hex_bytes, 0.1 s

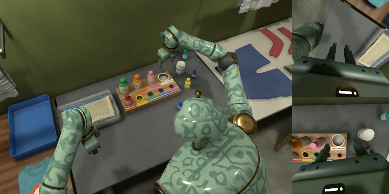R 76 831 861, -11 98 17, 81 -1 59, 70. L -235 776 347, 0 100 1, -59 -1 81, 25. Base. Camera 967, -3 80 60, 100 4 0

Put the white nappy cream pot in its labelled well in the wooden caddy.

7F588C8227D87F385B5CB800800800800800800C50800800800
